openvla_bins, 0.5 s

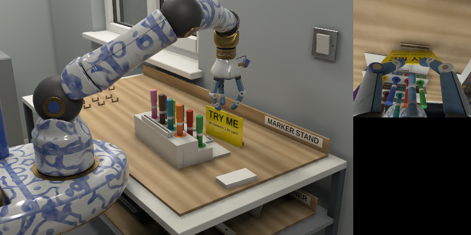R 150 -42 1399, 2 93 37, 18 36 -92, 36, tips 0 -26 146, 23 13 147, -23 13 147. Base. Camera 612, -2 -93 -37

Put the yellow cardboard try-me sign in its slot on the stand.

128 149 136 128 130 129 31 128 133 128 124 125 128 131 127 128 128 128 128
